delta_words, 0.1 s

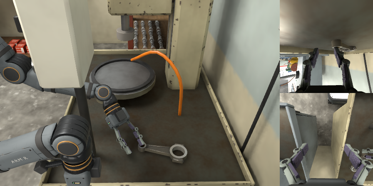R -138 578 324, 0 100 0, -1 0 100, 106. L -22 683 580, 52 61 -59, 76 -2 65, 51. Camera 723, 0 60 80, 100 0 0

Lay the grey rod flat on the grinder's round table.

R right 1 tipaway 0 open 1 L left 23 down 4 away 37 tipleft 1 close 1
